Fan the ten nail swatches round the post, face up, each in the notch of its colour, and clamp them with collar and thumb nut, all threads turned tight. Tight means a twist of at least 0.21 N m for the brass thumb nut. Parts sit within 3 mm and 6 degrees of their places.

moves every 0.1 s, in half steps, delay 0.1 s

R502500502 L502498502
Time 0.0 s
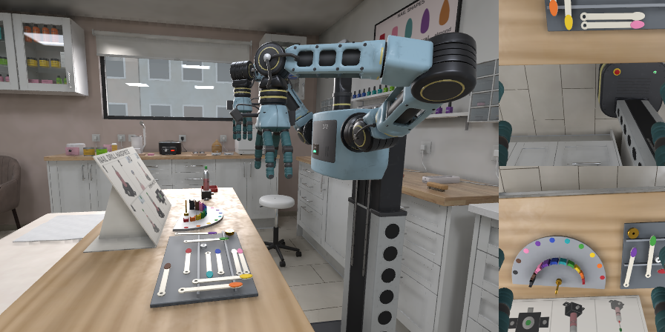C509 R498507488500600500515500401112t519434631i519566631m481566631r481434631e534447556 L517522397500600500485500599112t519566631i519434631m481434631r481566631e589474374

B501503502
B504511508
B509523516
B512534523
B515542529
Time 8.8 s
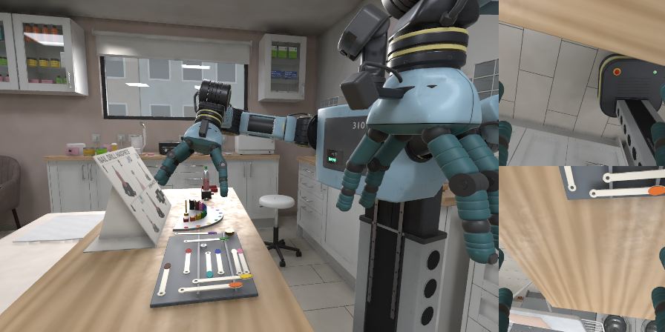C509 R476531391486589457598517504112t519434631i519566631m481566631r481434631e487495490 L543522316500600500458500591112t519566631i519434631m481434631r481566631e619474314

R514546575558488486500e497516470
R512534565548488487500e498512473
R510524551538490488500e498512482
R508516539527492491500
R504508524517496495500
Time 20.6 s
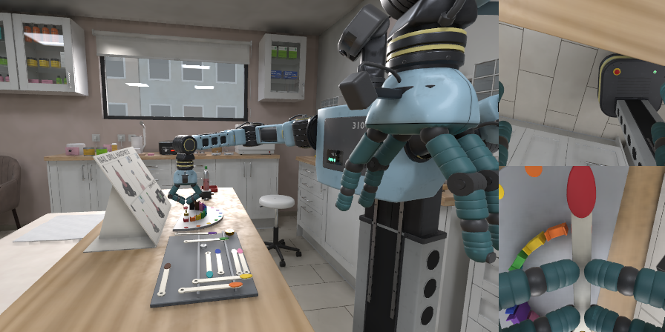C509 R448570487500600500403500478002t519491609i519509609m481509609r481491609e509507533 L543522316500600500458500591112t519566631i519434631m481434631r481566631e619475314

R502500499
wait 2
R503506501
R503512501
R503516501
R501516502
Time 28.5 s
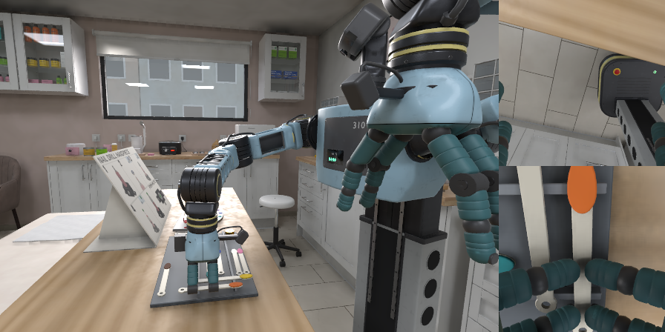C509 R482583378500600500518500402002t519491610i519510610m481509610r481491610e495518453 L543522316500600500458500591112t519566631i519434631m481434631r481566631e619474314

Rt500503498i500495497m500496496r500504496
hold
hold
R501480504
R501458508500502500500
R495442531500510500500
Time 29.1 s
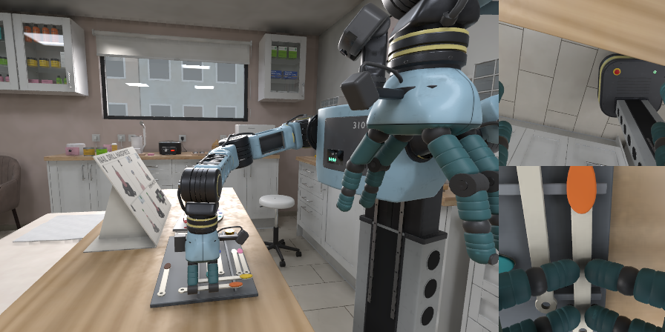C509 R481582378500600500518500402002t519491609i519510609m481510609r481491609e495517453 L543522316500600500458500591112t519566631i519434631m481434631r481566631e619474314

R490438560500520500500e470470558
R479440599500532500500e462470598
R471444633499544498500
R466452656499550498500
R465458667501552497500
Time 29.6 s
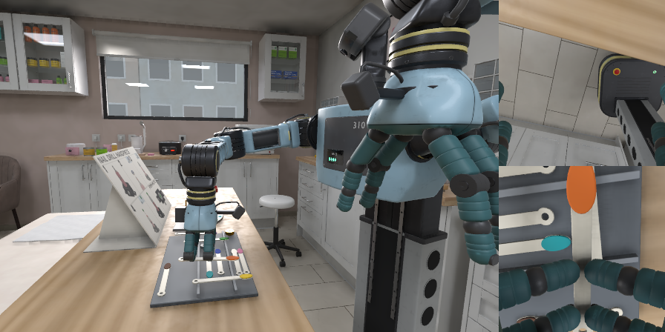C509 R478571390499600499503499400002t519491609i519509609m481510609r481491609e489513467 L543522316500600500458500591112t519566631i519434631m481434631r481566631e619474314

R466468670501556497500
R465474673501558497500e514486649
R465484673501562497500e529486648
R463490673504562499500e542486644
R464496675504560499500e551486635
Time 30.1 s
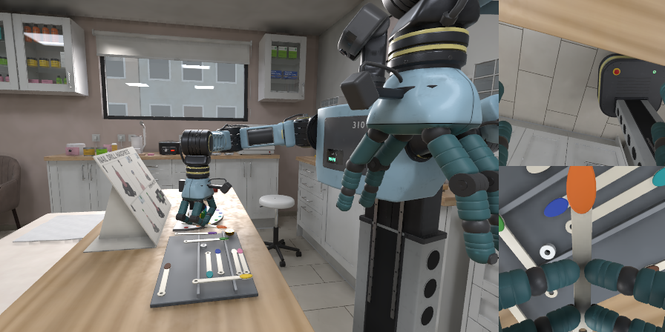C509 R471565423499600499465498406002t519491609i519509609m481510609r481491609e489510499 L543522316500600500458500591112t519566631i519434631m481434631r481566631e620474314

R464498675502560499500e562486627
R465500673501560497500e569484618
R466500668501558497500
R468504655502554499500
R470506636502548499500
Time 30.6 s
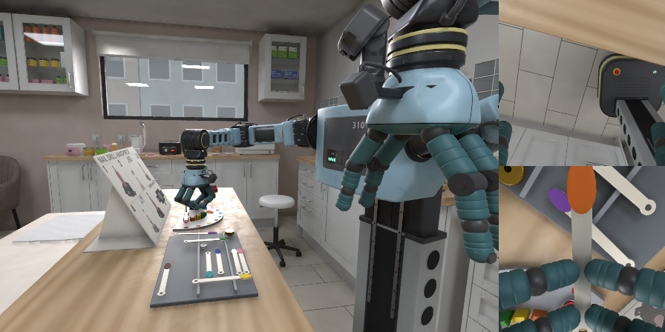C509 R463564457500600499430499428002t519491609i519510609m481510609r481491609e501507524 L543522316500600500458500591112t519566631i519434631m481434631r481566631e619475314

R475508607502536499500
R480510576502526499500
R487512544
R495514523
R499510509
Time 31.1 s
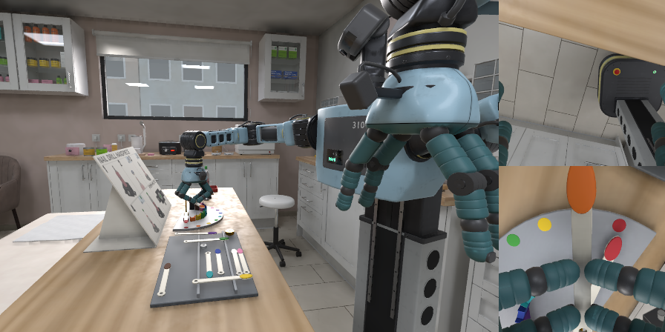C509 R457567478500600500415500448002t519491609i519510609m481510609r481491609e510506534 L543522316500600500458500591112t519566631i519434631m481434631r481566631e619474314

Rt500504497i500495496m500496498r500504498
hold
hold
hold
hold
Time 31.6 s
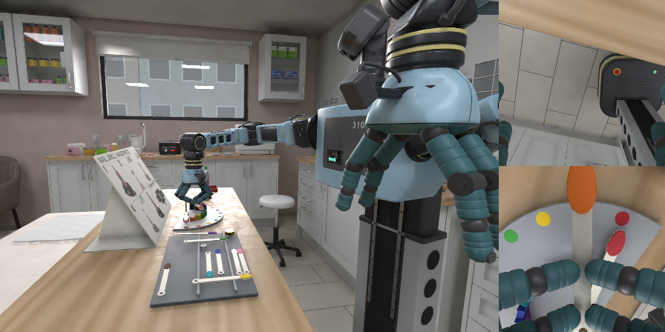C509 R457568479500600500414500448002t519491609i519510609m481510610r481491609e510506534 L543522316500600500458500591112t519566631i519434631m481434631r481566631e619474314

R504498499
hold
hold
hold
R493500517
R481502533
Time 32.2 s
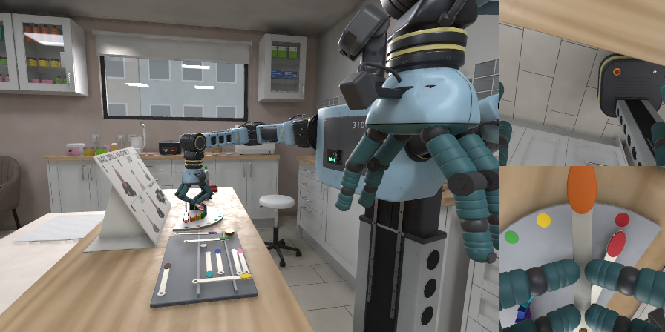C509 R457568478500600500415500448002t519491609i519510609m481510610r481491609e510506534 L543522316500600500458500591112t519566631i519434631m481434631r481566631e619474314

R473504548500502500500
R469504554
R473502548
R480502536
R490502520
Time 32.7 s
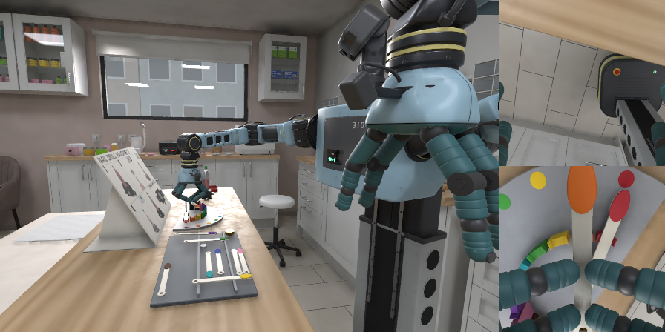C509 R451569488500600500414500449002t519491609i519510609m481510610r481491609e511506535 L543522316500600500458500591112t519566631i519434631m481434631r481566631e619474314

R497504509
R501506504
R503506501
Ri500494495r500503499
R502502499
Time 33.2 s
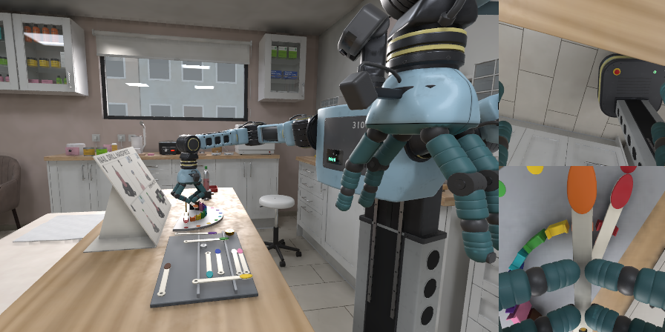C509 R451570489500600500414500449002t519491609i519510609m481510610r481491609e511506535 L543522316500600500458500591112t519566631i519434631m481434631r481566631e619474314

hold
hold
hold
R503506501
R503512501
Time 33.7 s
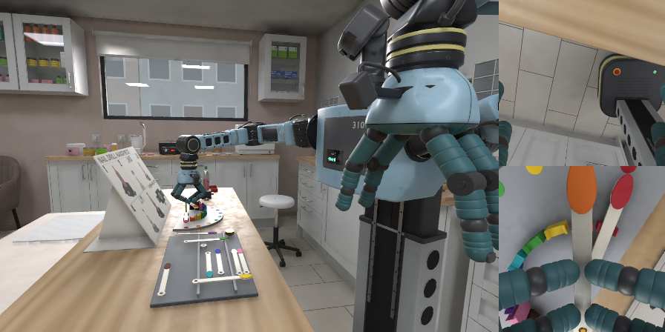C509 R451570489500600500414500449002t519491609i519510609m481510610r481491610e511506535 L543522316500600500458500591112t519566631i519434631m481434631r481566631e619474314

R503516501
R500514500
hold
hold
R503500501
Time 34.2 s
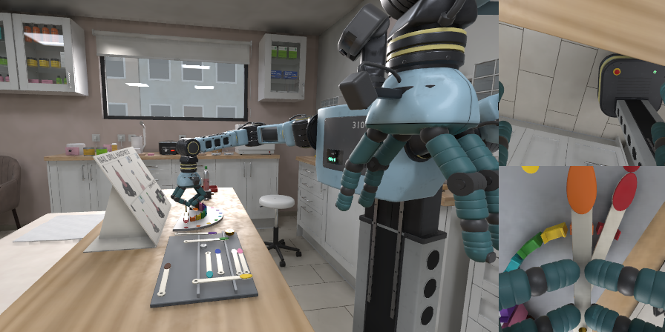C509 R451573489500600500414500449002t519491609i519510609m481510610r481491610e511507535 L543522316500600500458500591112t519566631i519434631m481434631r481566631e619474314

R503500501
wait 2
R503518501
R503534501
R502544499
R502542499t500503498i500496496m500497498r500502498
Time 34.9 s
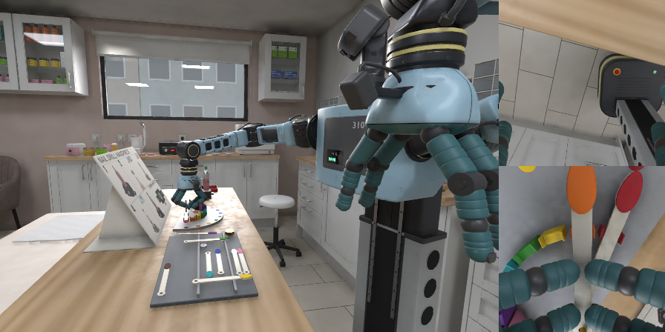C509 R451576489500600500414500449002t519491609i519510609m481509610r481491610e511507535 L543522316500600500458500591112t519566631i519434631m481434631r481566631e619474314

R502528499t500501499i500498499m500499499r500501499
Rt500499500i500501500m500501500r500499500
Rt500496500i500503500m500504500r500497500
Rt500495500i500505500m500505500r500495500
Ri500503500r500495500
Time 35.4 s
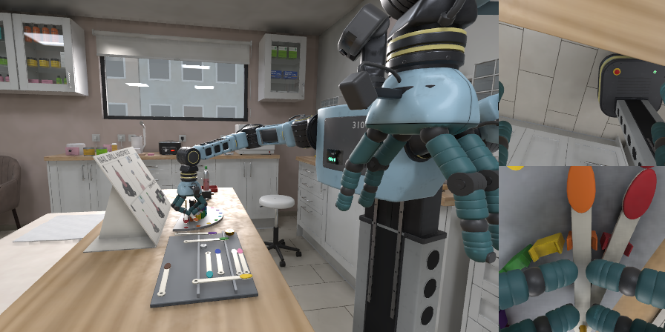C509 R451581489500600500414500449006t519489609i519511609m481511610r481490610e510508534 L543522316500600500458500591112t519566631i519434631m481434631r481566631e619474314

hold
Rr500499499
Ri500501500
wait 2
R503474501
R502448499
R504420494
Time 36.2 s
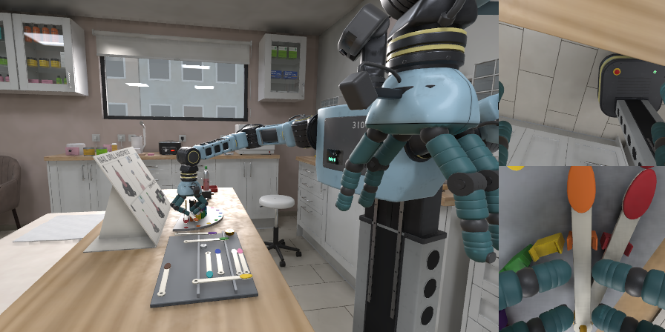C509 R451580489500600500414500449012t519486609i519514609m481515610r481486609e510508534 L543522316500600500458500591112t519566631i519434631m481434631r481566631e619474314

R510408484500496500500
R525422452500484500500
R542446413500470500500
R555470382500458500500e462496468
R562486365500452500500e454502456
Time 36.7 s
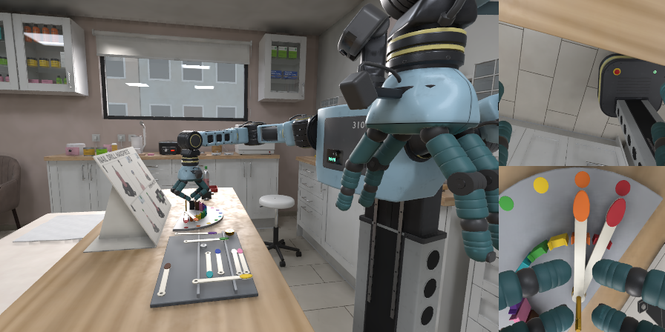C509 R454565483499600500418499443012t519486609i519514609m481515610r481486609e510506535 L543522316500600500458500591112t519566631i519434631m481434631r481566631e619474314

R566494359499450498500e446506444
R569498356499450498500e443512434
R569500356499450498500e439512421
R569500356500450500500
R569500354500450500500
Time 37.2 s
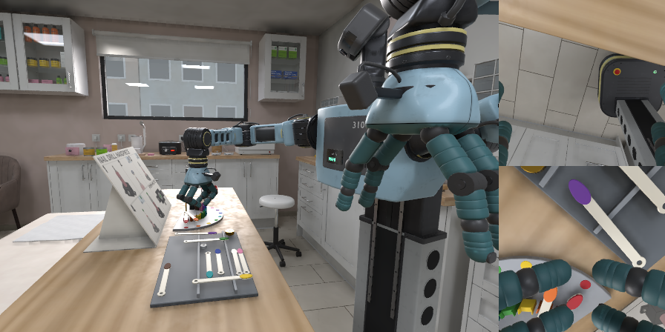C509 R466564455500600500441500419012t519486609i519514609m481515610r481486609e500507523 L543522316500600500458500591112t519566631i519434631m481434631r481566631e619474314

R569502354498450501500
R569508356497450499500
R569516356497450499500
R569524356497450499500e471518369
R568530359498452501500e481516361
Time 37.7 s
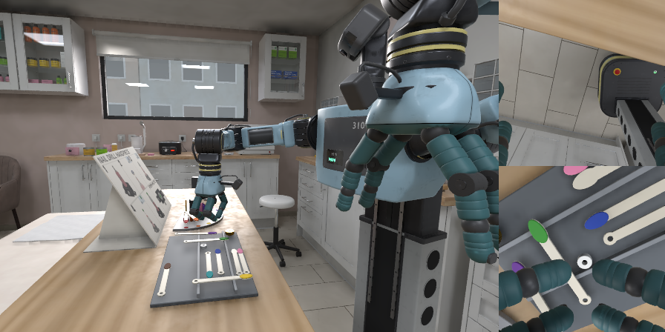C509 R481565423500600501476501403012t519486609i519514609m481515610r481486609e488511496 L543522316500600500458500591112t519566631i519434631m481434631r481566631e619474314

R567536361498452501500e492516364
R563538369498454501500e504518367
R556538381498458501500e512518381
R549532398496464501500
R538526421496472501500
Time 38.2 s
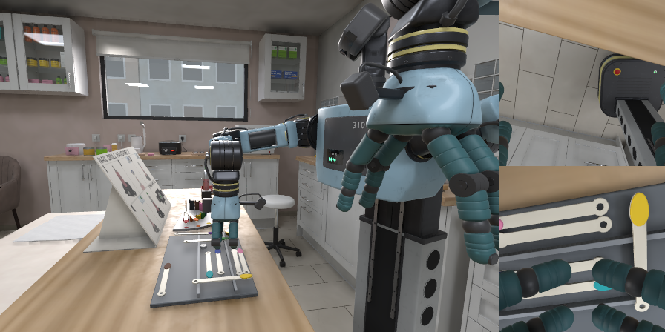C509 R492572398500600501505501400012t519486609i519514609m481515610r481486609e488514474 L543522316500600500458500591112t519566631i519434631m481434631r481566631e619474314

R528520443496480501500
R517512467
R508506485498494501500
hold
hold
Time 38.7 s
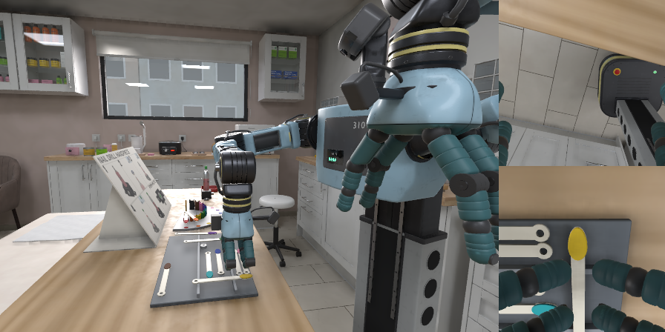C509 R498576386500600500519500402012t519486609i519514609m481515610r481486609e491516462 L543522316500600500458500591112t519566631i519434631m481434631r481566631e619474314

hold
hold
hold
R499498504
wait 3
R478510503
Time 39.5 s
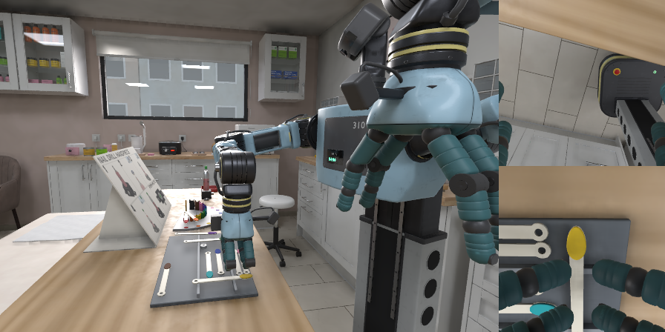C509 R498576386500600500519500402012t519486609i519514609m481515610r481486609e491516462 L543522316500600500458500591112t519566631i519434631m481434631r481566631e619474314

R456522501499502498500
R443530499
R445532499
R462528500
R479524500
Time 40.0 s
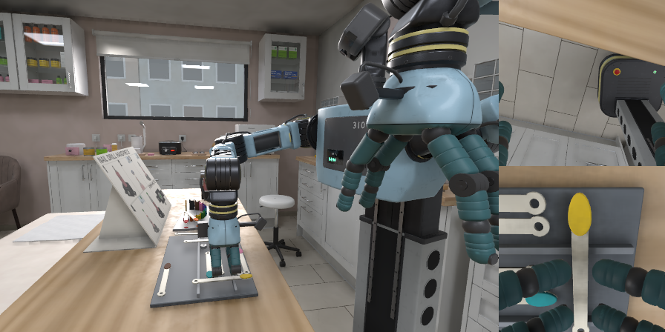C509 R489581386501600500518500402012t519486609i519514609m481515610r481486609e491518462 L543522316500600500458500591112t519566631i519434631m481434631r481566631e619474314

R492516501
hold
hold
Rt500505500i500495500m500495499r500505500
R501500504
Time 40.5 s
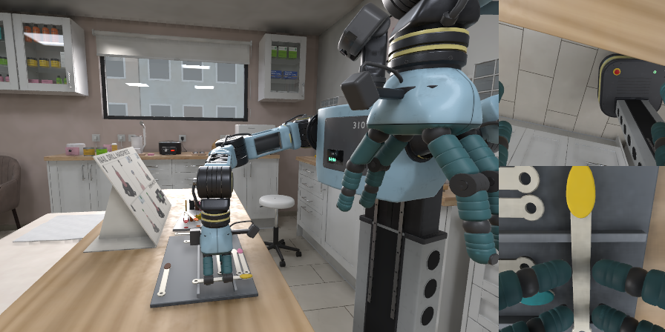C509 R487583385500600500518500402012t519486609i519514609m481515610r481486609e492519462 L543522316500600500458500591112t519566631i519434631m481434631r481566631e619474314

Rt500505500m500495499r500505500
Rt500505500i500495500m500495500r500505500
Rt500505500i500495500m500495500r500503500
Rt500500499i500499499m500499499r500501499
Rt500502497i500496496m500497496r500503496
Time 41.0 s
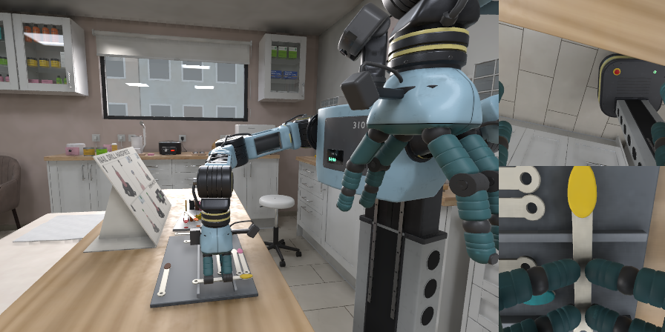C509 R487583386500600500518500402002t519492610i519510610m481510610r481491610e492519462 L543522316500600500458500591112t519566631i519434631m481434631r481566631e619474314

Rm500496496r500504496
hold
Rt500503498
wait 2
R501480502
R500460506500502500500
R494444527500508500500
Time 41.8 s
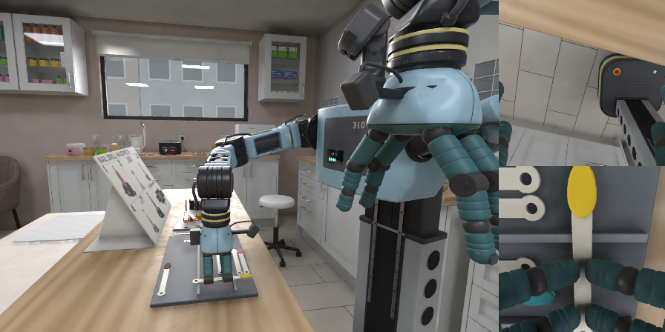C509 R487583386500600500518500402002t519491609i519510609m481510609r481491609e492519462 L543522316500600500458500591112t519566631i519434631m481434631r481566631e619474314

R489438556500514500500e480468555
R480440595500524500500
R472444629500532500500
R468452651500538500500
R465458660502540499500
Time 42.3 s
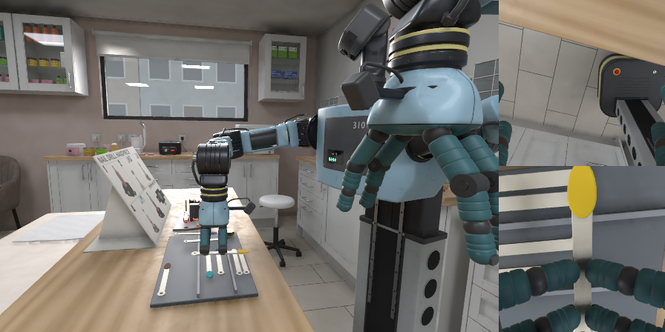C509 R485572397500600499507499400002t519491609i519510609m481510609r481491609e488513475 L543522316500600500458500591112t519566631i519434631m481434631r481566631e619474314

R465466667502542499500
R463474667502544499500e529476650
R464482669502544499500
R464488669501546497500
R464494671503546497500
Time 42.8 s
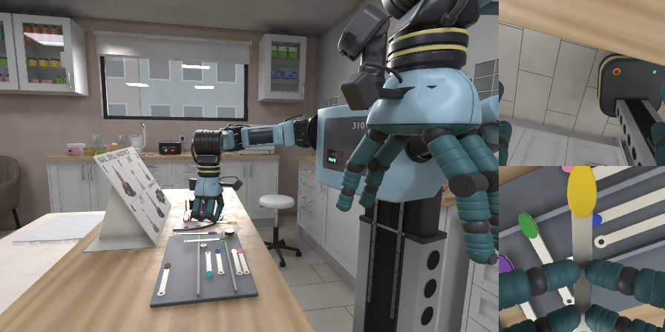C509 R476565433499600499476498403002t519491609i519510609m481510609r481491609e493509512 L543522316500600500458500591112t519566631i519434631m481434631r481566631e619475314

R464498671503546497500
R466500670502544499500
R466502664502544499500
R468504651502540499500
R471506631502536499500
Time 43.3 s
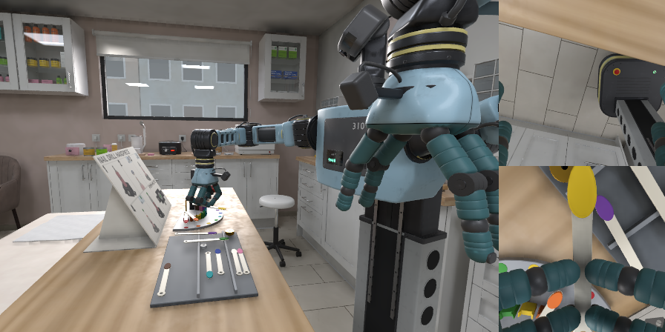C509 R468565466500600499448499415002t519491609i519510609m481510609r481491609e509506534 L543522316500600500458500591112t519566631i519434631m481434631r481566631e619475314

R471508600503528501500
R474510569503520501500
R484514541
R492514521
hold
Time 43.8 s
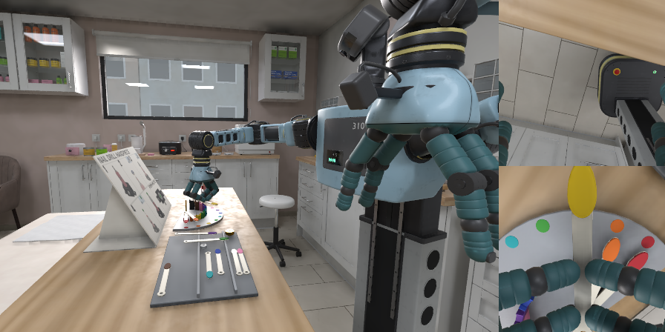C509 R463566482500600499435500424002t519491609i519510609m481510609r481491609e515505538 L543522316500600500458500591112t519566631i519434631m481434631r481566631e619475314

hold
hold
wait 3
R501500497
hold
hold
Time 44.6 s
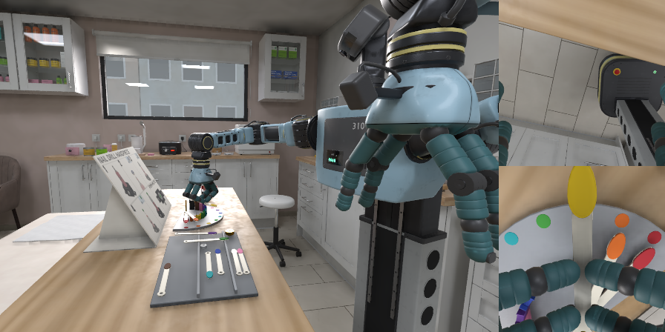C509 R463568483500600500434500425002t519491609i519510609m481510609r481491609e515505539 L543522316500600500458500591112t519566631i519434631m481434631r481566631e619475314

R502498499i500495496r500503498
hold
hold
R489500512
R474502525
